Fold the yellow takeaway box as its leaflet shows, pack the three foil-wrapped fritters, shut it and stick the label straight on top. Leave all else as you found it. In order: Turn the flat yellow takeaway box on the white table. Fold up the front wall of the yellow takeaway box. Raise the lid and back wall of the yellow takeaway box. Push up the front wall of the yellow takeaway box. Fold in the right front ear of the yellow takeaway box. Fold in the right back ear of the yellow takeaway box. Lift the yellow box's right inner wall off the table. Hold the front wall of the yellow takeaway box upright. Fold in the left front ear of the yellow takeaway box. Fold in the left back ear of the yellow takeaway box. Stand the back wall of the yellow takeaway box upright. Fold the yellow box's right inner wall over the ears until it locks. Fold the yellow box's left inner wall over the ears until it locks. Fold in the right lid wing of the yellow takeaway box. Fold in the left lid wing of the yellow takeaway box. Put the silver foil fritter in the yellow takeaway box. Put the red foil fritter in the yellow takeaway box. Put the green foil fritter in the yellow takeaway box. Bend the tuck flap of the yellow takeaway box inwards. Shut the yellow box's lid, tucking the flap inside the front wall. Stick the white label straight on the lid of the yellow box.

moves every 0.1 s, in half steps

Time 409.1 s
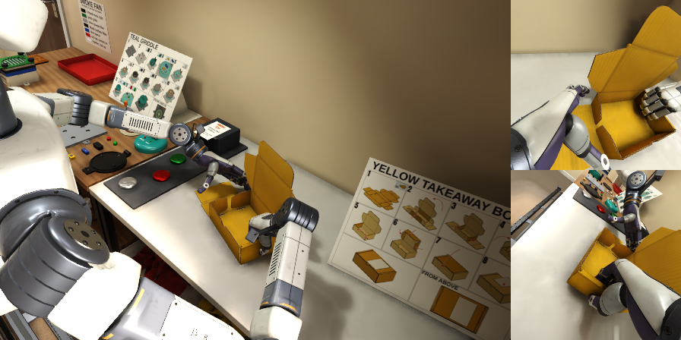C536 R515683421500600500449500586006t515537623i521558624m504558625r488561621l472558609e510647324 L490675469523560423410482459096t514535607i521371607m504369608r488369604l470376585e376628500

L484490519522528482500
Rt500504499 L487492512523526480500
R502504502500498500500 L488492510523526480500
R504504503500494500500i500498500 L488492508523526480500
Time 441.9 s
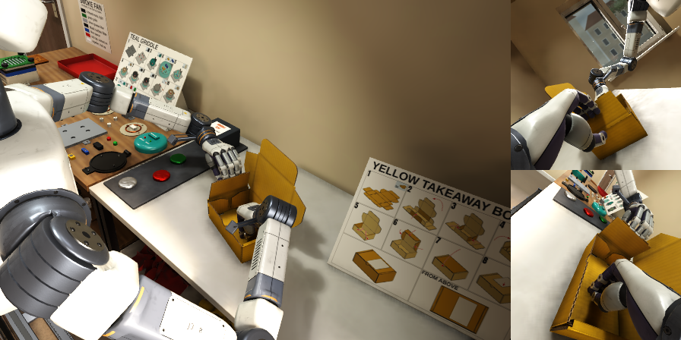C536 R505686436496599511457489590000t513545622i522549625m503549624r488551622l473553609e505653332 L489666470536572441463570562036t515479624i521428625m504428626r487428622l472426609e393617503

Rm501496498 L518520463496500499500
Rt504515494i498492496 L515526466500500500500
Rm501496499 L514530470504500503500
Rt504515495m501495499 L511526478514500509500
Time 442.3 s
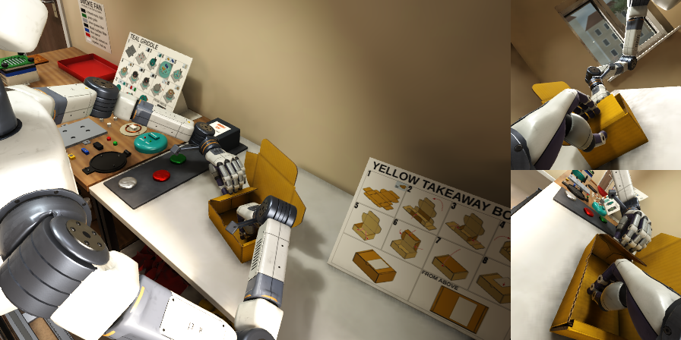C536 R505686436496599511457489590000t513547621i522547624m504549624r488551622l473553609e505653332 L492671463536572440463570561035t515479624i521428625m504428625r487428622l472426609e396620502

Rt504515494 L507518485523500515500
Ri498492496 L506514489529500518500t500499500m499500500e518452510
Rt504512495i498494497m501496498 L508514491527500518500e517452508
L505510495518500512500
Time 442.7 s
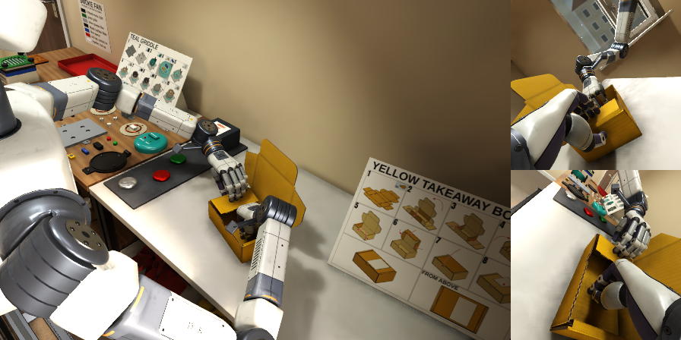C536 R505686436497599511457489590000t513547622i522547625m504550624r488551622l473553609e505653332 L492674461528584454456554572036t515479624i521428625m504428625r487428622l472426609e398613503

hold
Rt504514494i498490496m500494498 Li500501500r500504500l500504500
Lt500495500i500503500m501502500r500506500l500506500
Lt500493499i500504499
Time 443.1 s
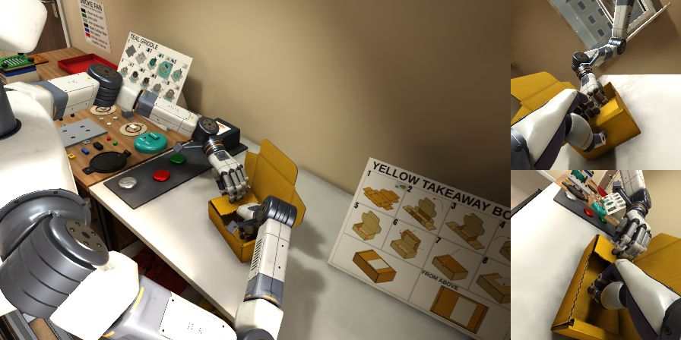C536 R505686436496599510457489590000t513548622i522549625m504550625r488551622l473553609e505653332 L492674461526586457455551574036t515479624i521429625m503427625r487431622l472429609e399611503

Rt503508497i498493497m501496499 L502506498504500503500m501503499
Ri498494497 L505508495512502509500t500493499
Rt503507497 L508510491523502515500t501496499
Rm500497499 L508514489531500519500t501497500i500501500m500501500r500502499
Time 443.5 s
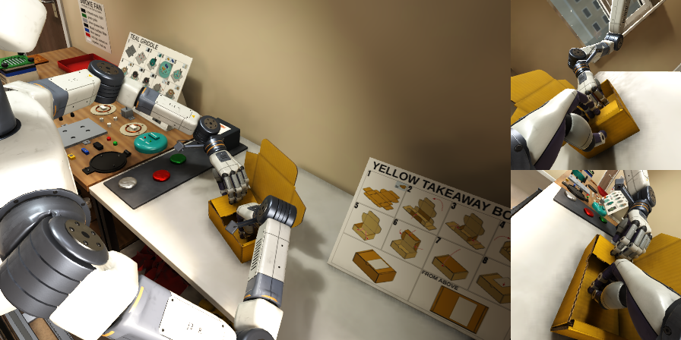C536 R505686436496599510457489590000t513548622i522549625m504550625r488551622l473553609e505653332 L492675461522591464453542578032t515477624i521431625m504430624r487433622l472431609e401607503

R501516496498500502500t502498500i500499499m499500500 L508516489532500521500t500498500i500499501
Rt501496500i500499500 L508518489532500521500
Ri501500500m500501501 L508520491530500521500t500498500m500499500r500499501
Rm500501501 L508520491530500521500t500498500r500498501
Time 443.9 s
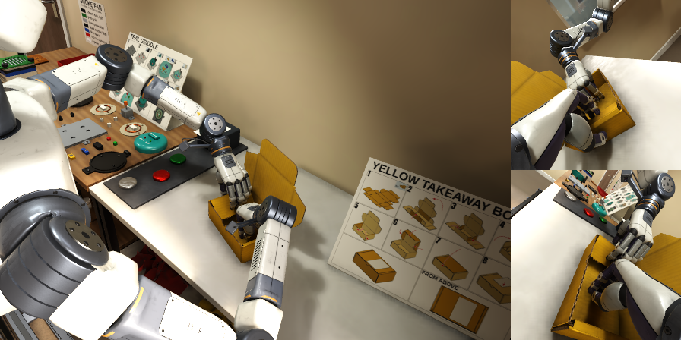C536 R505686436496599510458489590000t513545621i522549625m503550624r488551622l473553609e505653332 L493678460509599486449517584034t515479624i521430625m504430625r487434621l472431609e410596502

Ri500501500 L506520493531500519500t500498500r500499500
Rt500498501 L505520497520500512500t500498500i500499500r500501500
Ri500501501 L502520498
Rm499501501 L502516502r500499500
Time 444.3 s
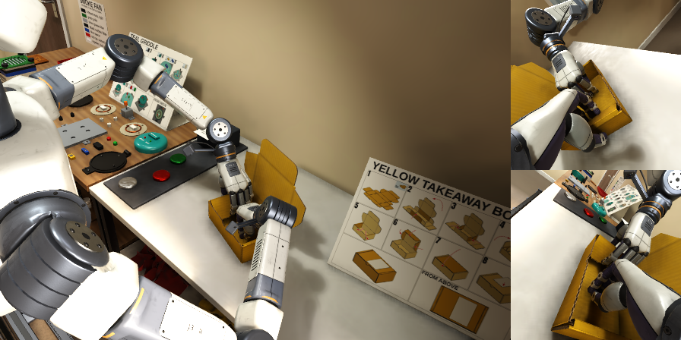C536 R505686436496599511458489590000t513545621i522550625m503550625r488551622l473553609e505653332 L493681460500600500449501586037t515481625i521429626m504429625r487433622l472431609e417589498

Rt500497500 Lr501500500
Ri501502501
Rm500502502 Lt500498500r500499500
L502504500t500495499i500502499r499500500
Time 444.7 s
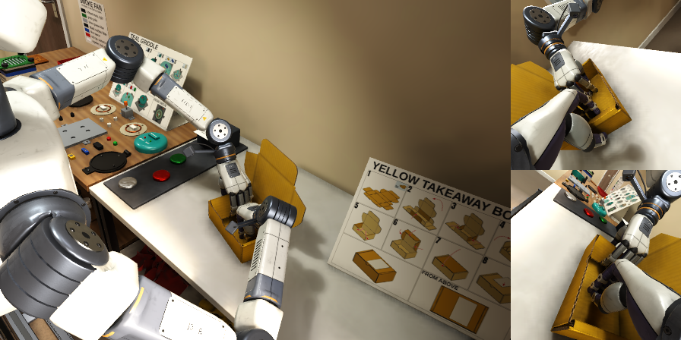C536 R505686436496599511457489590000t513544621i523549625m503550624r488551622l473553609e505653332 L493682460500600500449501586037t515480625i521429626m504429625r488433621l472431609e418590498

L502506502t501484497i500507499m500503500r500501500
L499506504t502479495i500510498m500505499r500502500
L499506506498500500500t502479495i500510498m500505499r500503499l500501500
Rm499503502 L499506504493500496500t502479495i500509498m500505499l500502500
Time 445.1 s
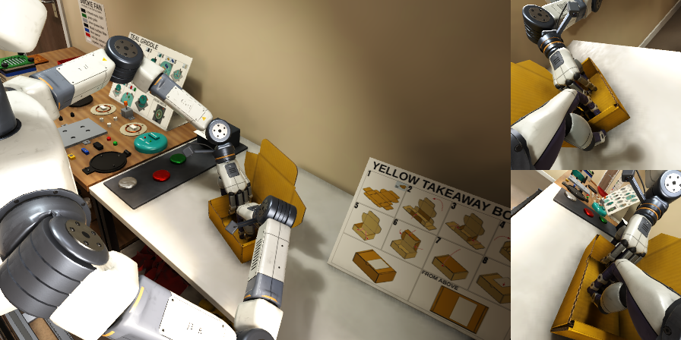C536 R505686436496599510457489590000t513543621i523549625m503549624r488551622l473553609e505653332 L493683461500600499448501586024t515473623i521435624m504433624r488434621l472432609e417590498

L502502502489500494500t502481495i500509498m500504500l500503500
L500500502487500493500t502481495i499508498m500504500r500501500
R500514498 L500498502487500493500t502481494i499508498m500504499l501503500
Rt500499500 L500498502485500493500t502480493i499508498m500504499l501503500
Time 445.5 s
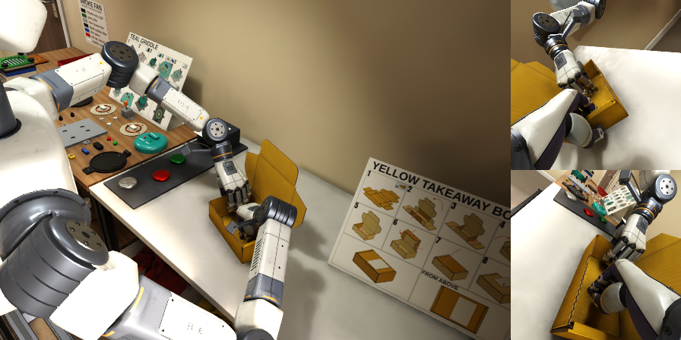C536 R505686436496599510458489590000t513543621i523548625m503548624r488551622l473553609e505653332 L492682462505600492449509585014t515467623i520439624m504438624r488436621l472435609e412595501

L502498502484500490500t502479493i500510497m500504499r500501500l500504500
Rt500498500i501503501 L501496504484500490500t503478492i500511496m500505499
L499496504488500491500t503478492i500513496m500506499r500501500l500503500
L502498502491500494500t503477491i499514495m500507498r500502500
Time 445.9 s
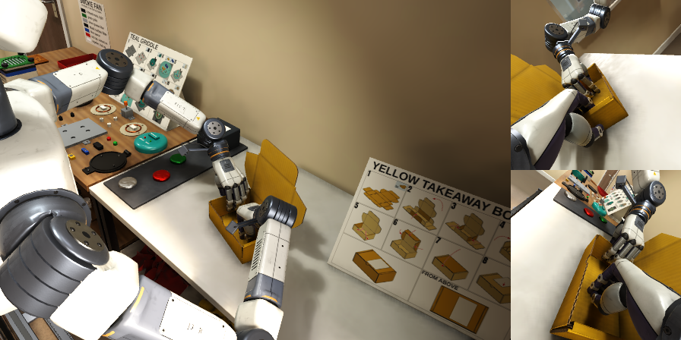C536 R505686436496599510458489590000t513542621i523548625m503548624r488551622l473553609e505653332 L492682463510598482449520584010t515464622i521440624m504439624r488437621l472438609e407601502

L502498502t503477490i499516494m500508496l501503499
Lt503475490i499517494m500509496r500502500
Lt504475489i500517493r500502500
Lt504474489i500518493m501509496
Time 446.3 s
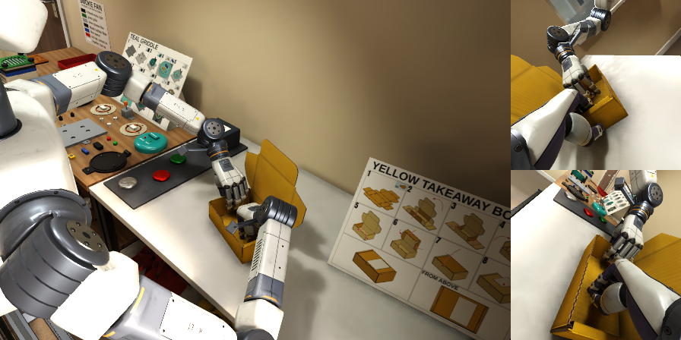C536 R505686436496599510458489590000t513542621i523548625m503548624r488551622l473553609e505653332 L491682463511597481450522584008t515464622i520441625m504440624r487439621l472439609e407602502

Lt504473488m501509496r500503499
hold
hold
Lt503476490i499514494l500502500
L502498500502500500500t502483494i499511496m500507497r500501500
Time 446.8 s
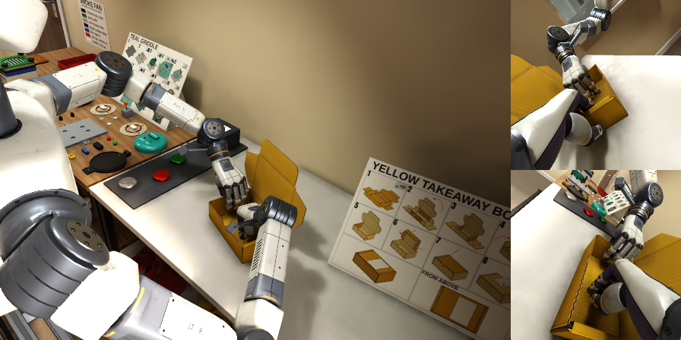C536 R505686436496599510458489590000t513542621i523548625m503548624r488551622l473553609e505653332 L492682463511597481450522584008t515463623i521441625m504440625r487439621l472439609e407602502

L503500496511500506500t501487496i499508497m500506497
L506502493520498512500t501490497i500507497m500505497r501500500
L506504491525498516500t501491498
L506506493525500516500t501492498i500506498m500503499
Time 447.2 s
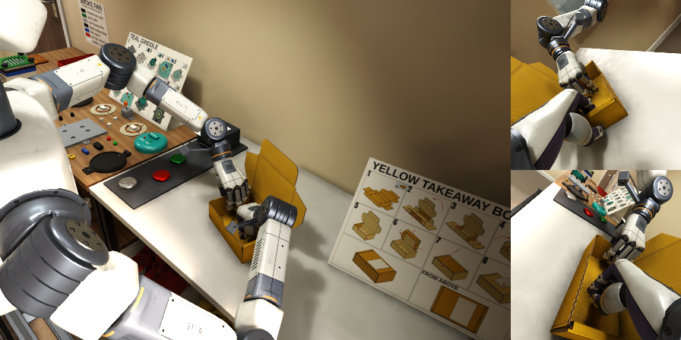C536 R505686436496599510458489590000t513542621i523548625m503548624r488551622l473553609e505653332 L492682462505600492448509585010t515466624i521442624m504441624r488439621l472441609e412595501

Rt500499501 L503508496516500510500t501492498i499504499m500502499
R500508498 Li499503499r499499501
R502480500498504502500i500502501 Lt500492498m500501500
R503446505498506500500 L500506500500500502500i500502500
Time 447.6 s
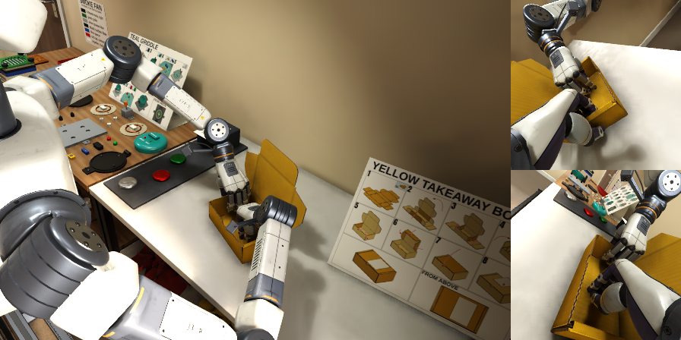C536 R505685436496599509458490590000t513542621i523551626m502551626r488551622l473553609e505653332 L492682462501600500448501585011t515467624i520442624m504441624r487438621l473441609e416590499

R505418507500508500500t500501500i500499500m500501500 L495506495500496502500t500493498r500501500
R503414505500510500500t501506499i499497499m501498499 L490506490500492500500
R493424496504516501500i499496499 L484508488500492500500t501494498i500503499m500502499
R484436487510524502500t502506499m501497499 L484508490500492502500t501493499i500504499m500504499r500501500
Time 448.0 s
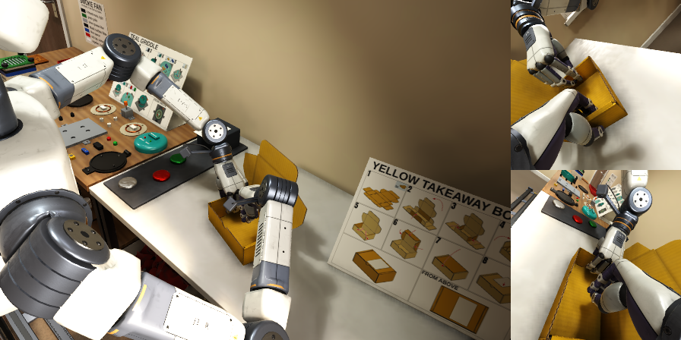C536 R505669436497599511466489593000t513544622i523549625m503551626r488551622l473553609e509649333 L491682460501600500445501583010t514466624i521441625m504441624r487439621l473441609e415589499

R476454477513530505500t501500501i499500500m500499500 L487506493500494502500
R475468474515530505500
R481484482509520504500t501499500 Lt501493498r500501500
Rm501499499
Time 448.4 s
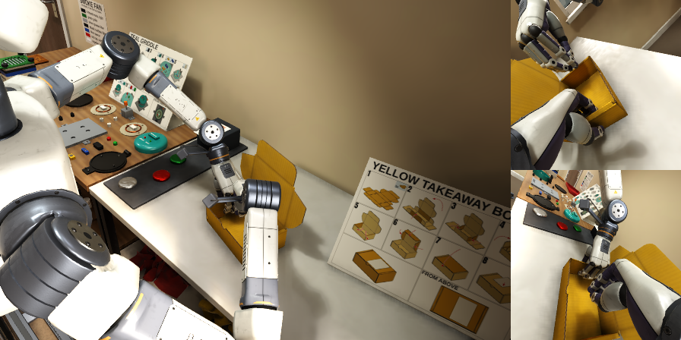C536 R501661432497598520484479597000t513543623i522551626m503551626r488551622l473553609e507651325 L490682460500600500442500582010t514467624i521442625m504441625r487440621l473441609e414587499

hold
Rt501501500m501498499
hold
hold
Rt504501500i501504501m500499500
